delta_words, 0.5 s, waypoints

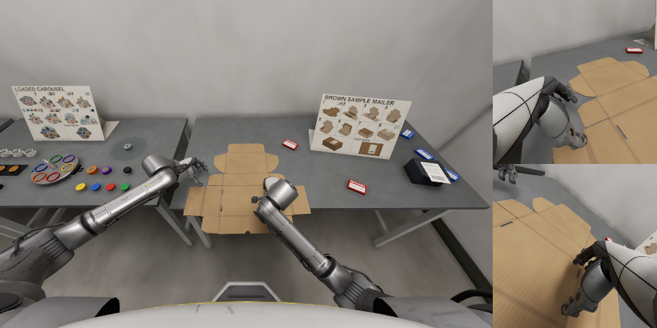R 95 678 380, 1 100 -2, -2 2 100, 89, tips 11 2 134, 25 102 136, 7 112 136, -11 102 131. L -202 657 474, 44 89 -9, -4 -8 -100, 77, tips 12 -10 134, 25 -94 135, 6 -112 135, -11 -94 131. Base. Head 0 50. Camera 721, 0 77 64, 100 0 0

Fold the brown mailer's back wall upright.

R left 35 down 29 near 9 tipaway 6 close 9t500506500i500497500m500492500r500499500 L left 2 up 11 away 84 tipaway 1 ccw 1 tipright 30 close 14t501493500i500508500m500501500r500503500 B500500500
